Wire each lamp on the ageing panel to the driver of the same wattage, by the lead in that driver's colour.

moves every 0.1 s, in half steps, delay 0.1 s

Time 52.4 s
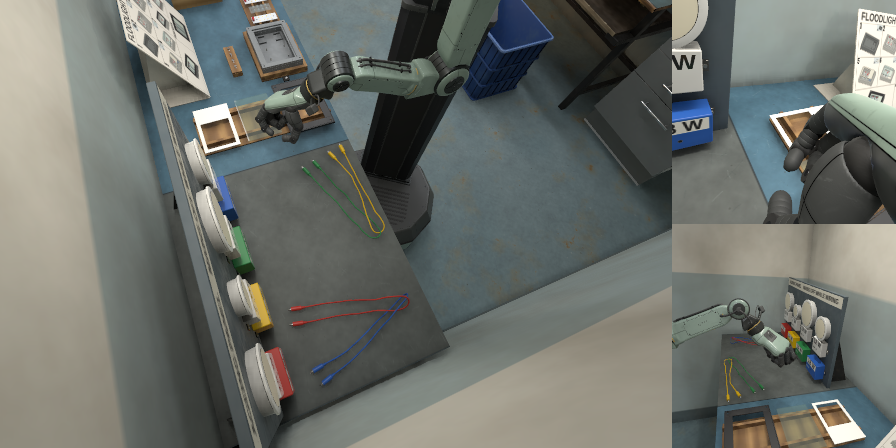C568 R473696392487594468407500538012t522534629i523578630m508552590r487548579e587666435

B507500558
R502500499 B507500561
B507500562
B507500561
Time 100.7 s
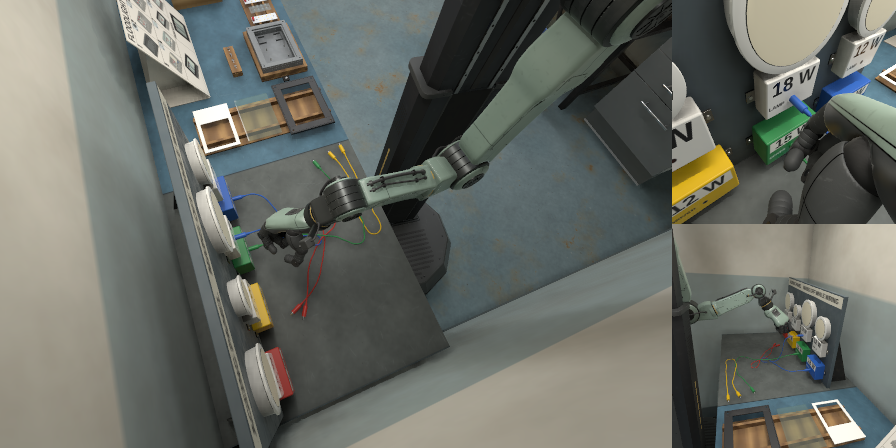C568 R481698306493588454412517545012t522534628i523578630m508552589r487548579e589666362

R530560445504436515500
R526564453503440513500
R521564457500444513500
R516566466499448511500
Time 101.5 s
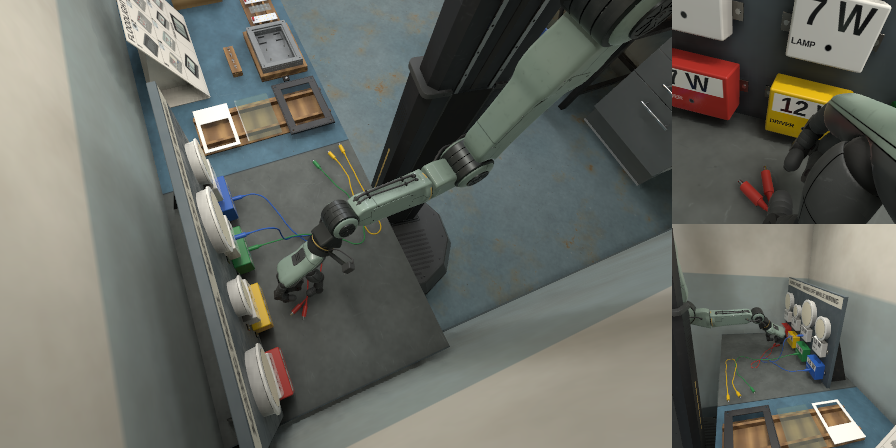C568 R491725290512591459404500471012t522534628i523578630m508552589r487548580e589666362

R501512502
hold
R500500500
hold
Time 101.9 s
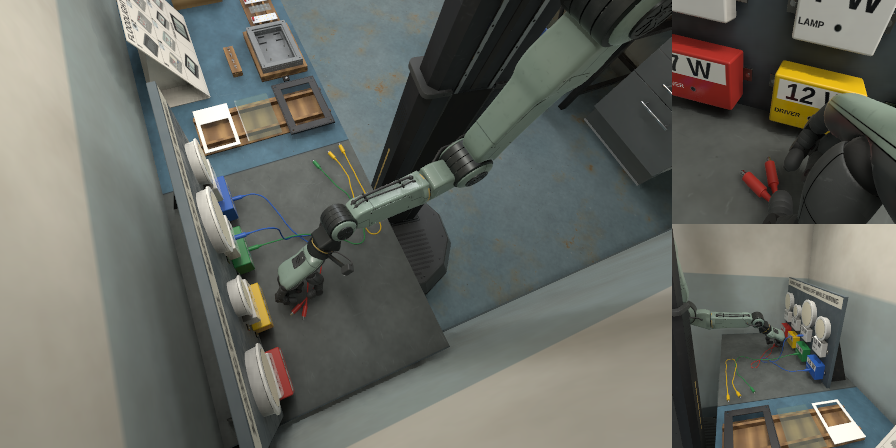C568 R491728290512590459404500472012t522534628i523578630m508552589r487548580e589666362

R505502483500502500500
R509506464500506500500
R510514456500508500500
R510522458500508500500
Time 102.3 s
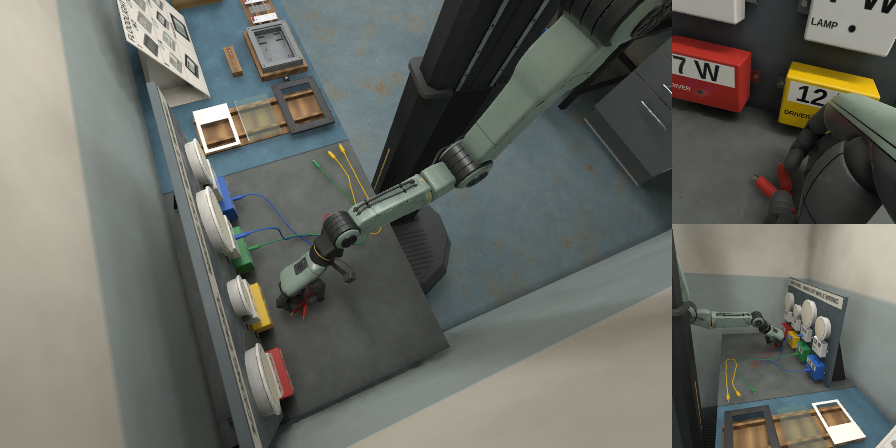C568 R493730283511590459403500475012t522534628i523578630m508552589r487548580e588666361

R507524471500506500500
R504522486500504500500
R510514497
R518504503
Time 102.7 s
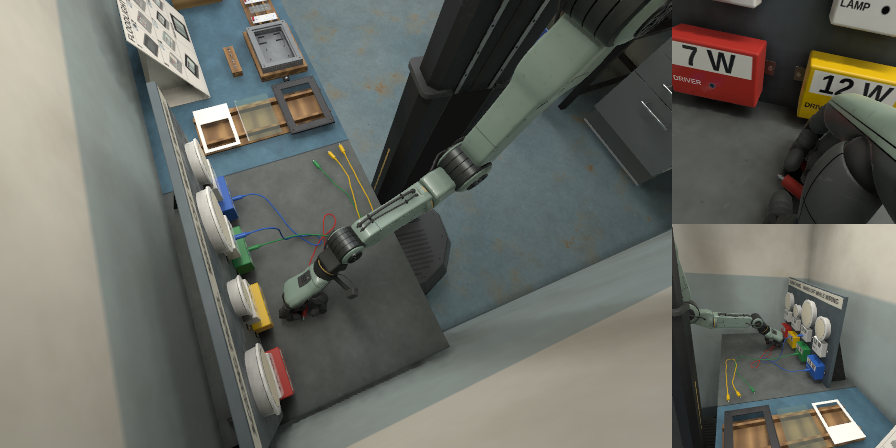C568 R494734279509590458402500478012t522534628i523578630m508552589r487548580e588666360

R524500504500498500500
R524498504
R524500504500498500500
R523500502
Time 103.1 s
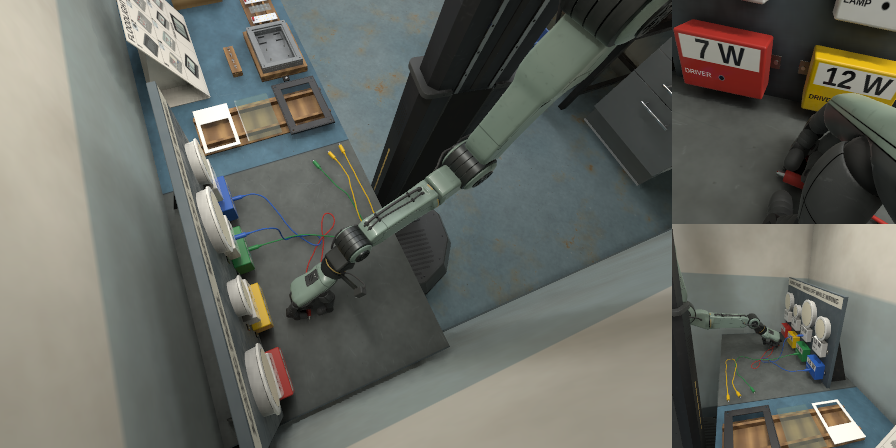C568 R500734280510591459403500477012t522534628i523578630m508552589r487548580e592666362

R523500502499498498500
R524502504
R509502505500498500500
R491502508
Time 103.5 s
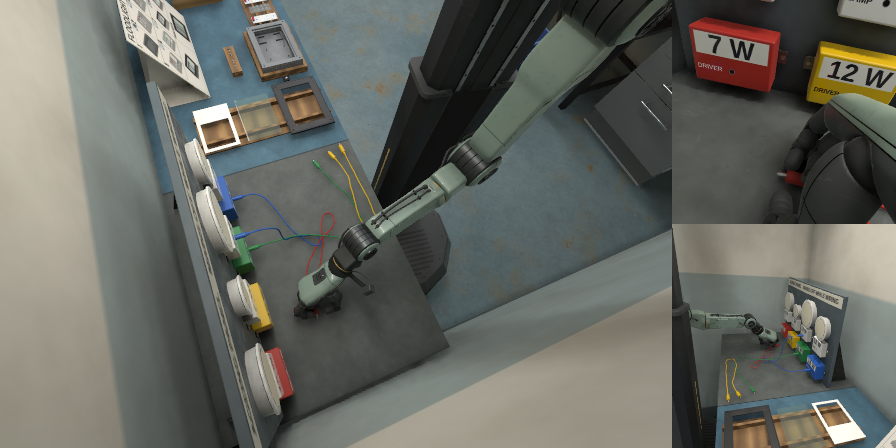C568 R504734281510590459403500476012t522534628i523579630m508552589r487548580e595667364

R484502513
R490500519
R496500514
R499500506
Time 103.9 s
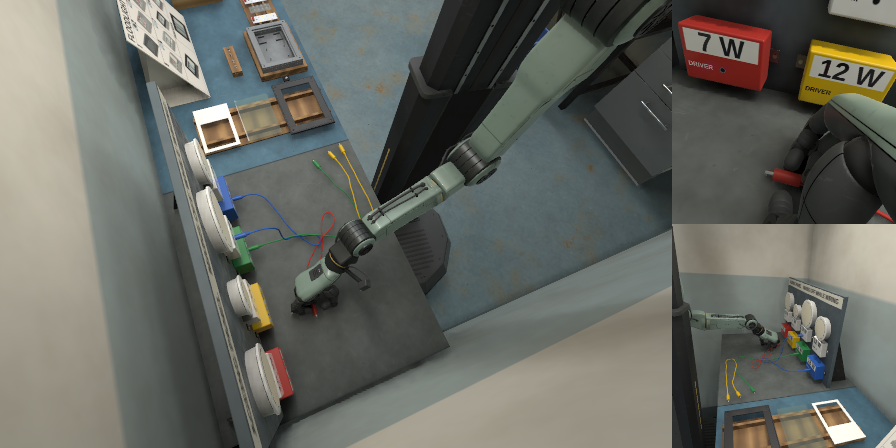C568 R501735284511590459403500476012t522534628i523579630m508552589r487548580e595667364

hold
hold
R490504500498492501500t500501500i500499500
R483506501498484501500t500504500i501496500
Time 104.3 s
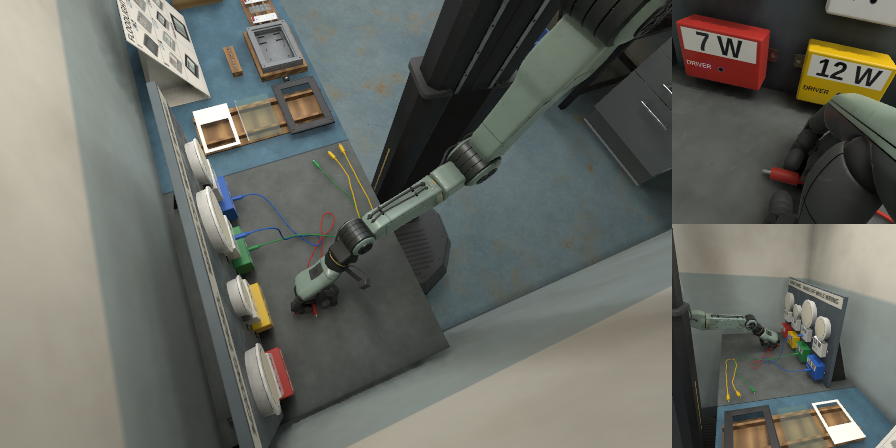C568 R500735284511590458404500473012t522534628i523578630m508552589r487548580e594666364

R487504500i501495500
Rt500504500i500495500
Ri500495500
Ri500495500
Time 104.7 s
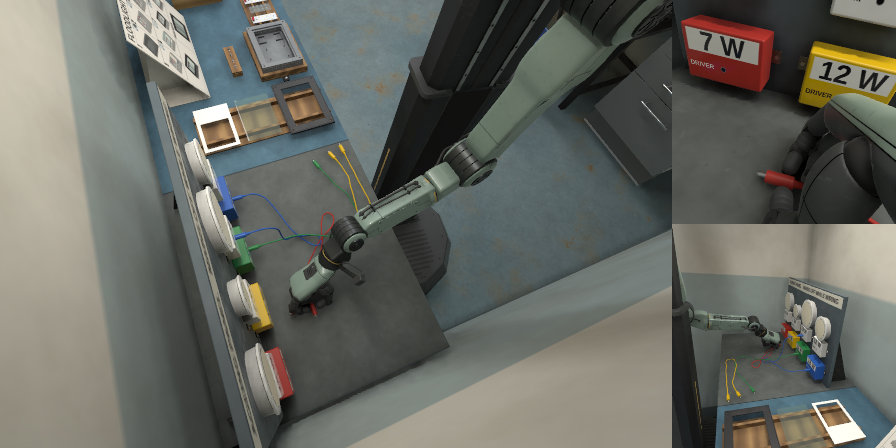C568 R499735284513590459405499469005t523538628i524572630m508552589r487548580e592666363

Rt499502500i500495500
Rt499502500i500495500
Rt500503500i501495500
Rt500499500i500499499
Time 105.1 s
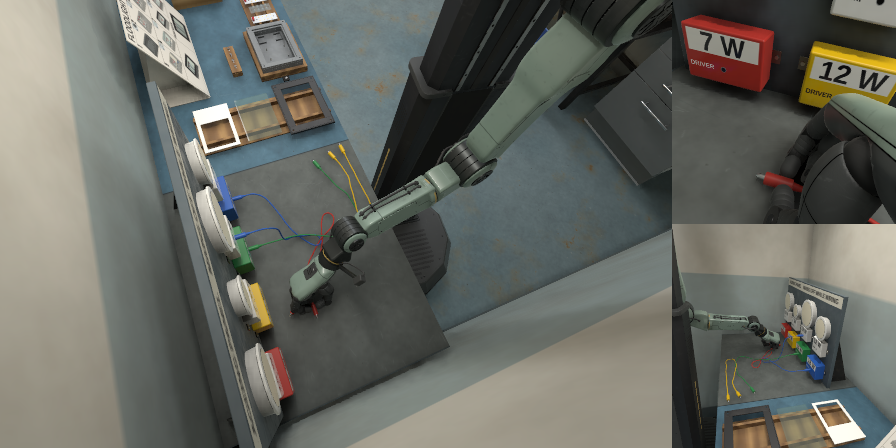C568 R499735284513590459405499469001t523540628i524567631m508552589r487548580e592666363

Rt500503498i501497497m500500499r500500499
Rt500508496i501493495m500500496r500500496
Rt501511496i502491495
Rt501509496m500500496r500500496
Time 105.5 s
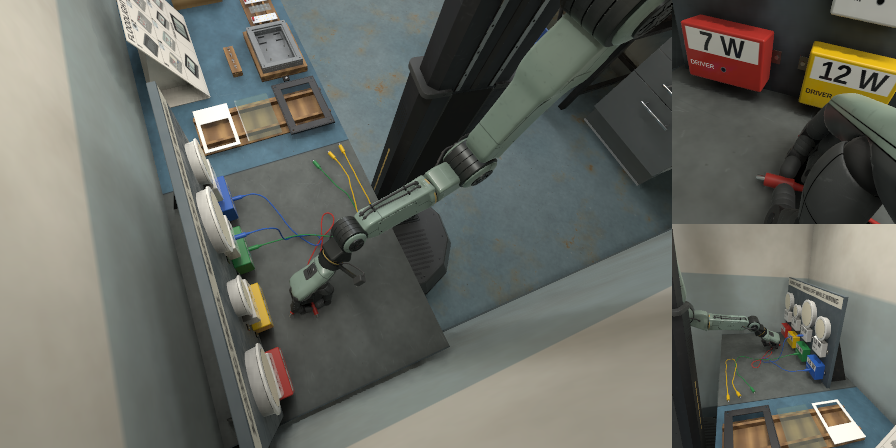C568 R499735284513590459405499469000t522541627i525566629m508553586r487548576e592666363

Rt502510496i502491496m500500496r500500497
Rt501510496i501490496m500500496r500500497
Rt501509497i501491496m500500496r500501497
Rt501510496i501490495m500500496r500501497
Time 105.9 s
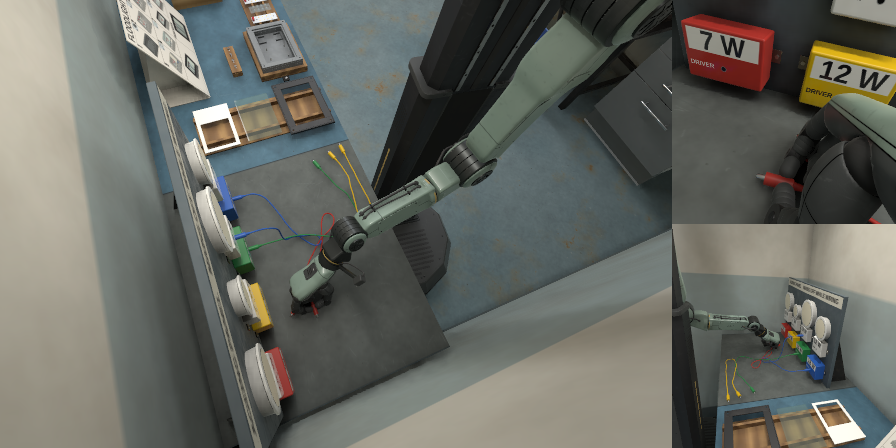C568 R499735284513590459405500469000t523541628i525566630m508553581r487549572e592666363

Rm500500496r500501497
Rr500501497
Rm500501498
hold
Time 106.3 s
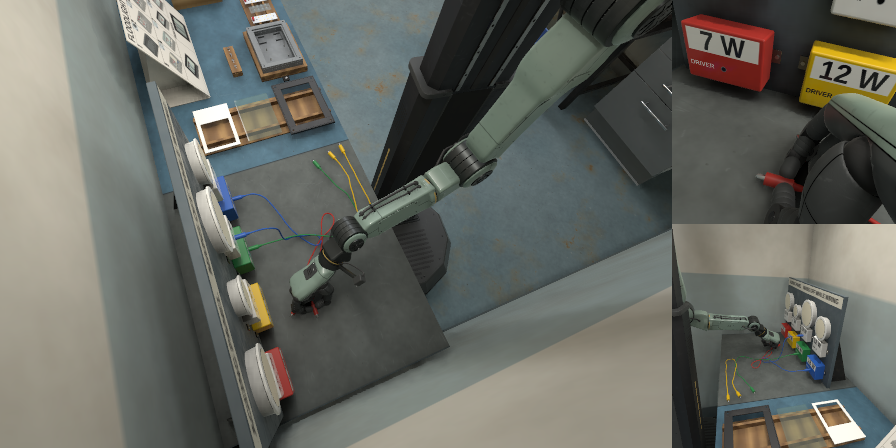C568 R499735284513590459405500469000t523542628i525566630m508553576r487550568e592666363

Ri502491495m500501499r500502499
hold
Ri502490495
R502488499t502515493i503486492
R503470495t502516492i503485491
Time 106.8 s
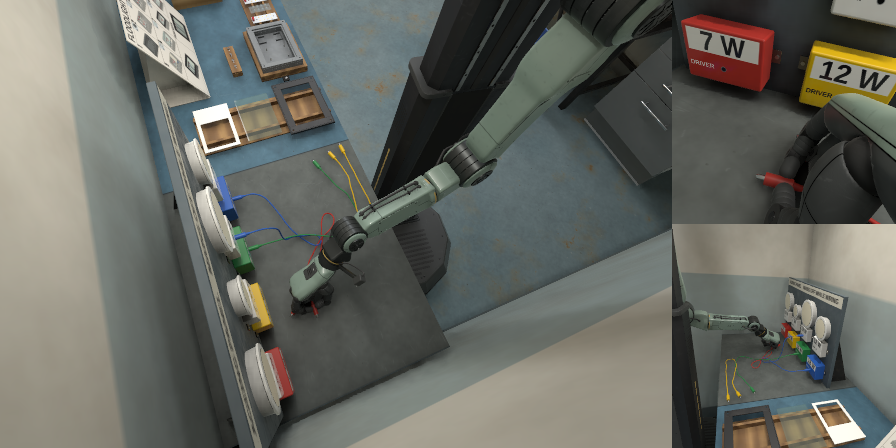C568 R499734284513590459405500469000t522542628i525566630m508554576r487552568e592666363

R502462490500510497500t502515493i503486493
R504466486502524493500t501511495i502490495m500501499r500500499
R505470483504532492500t502509496i502491496
R505476481502536490500t502512495i502490494
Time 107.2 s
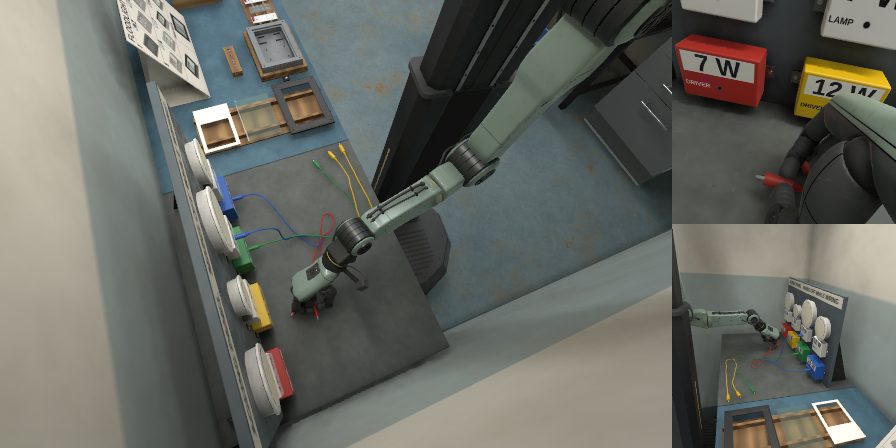C568 R500727282510590458401504484000t522541628i525566631m508555575r487552567e594666363

R505478478501538489500t502513494i502488493
R505480475501538489500t502516492i503486491m500499500
R506482469500542487500t502517491i503485490
R507488464500544487500t502518491i503484490
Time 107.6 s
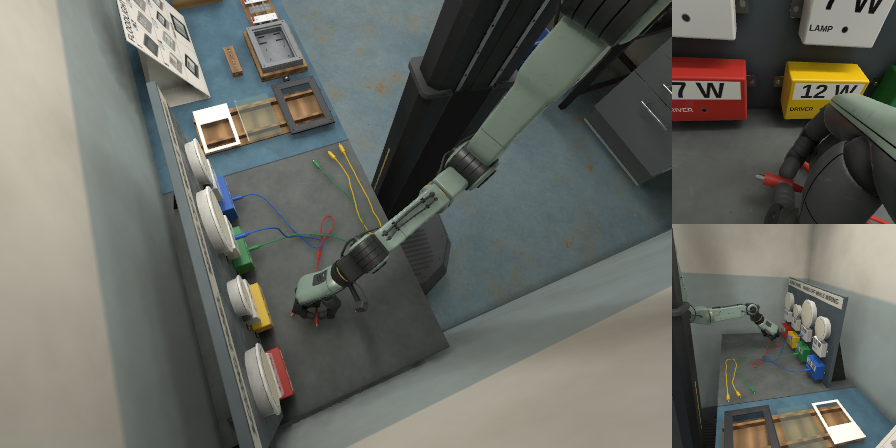C568 R501722276505590456402513515000t523542628i525566631m508554575r487552567e591666359

R506490459497548487500r500500501
R503494456496552485500
R502500452495554484500
R499504452493558485500
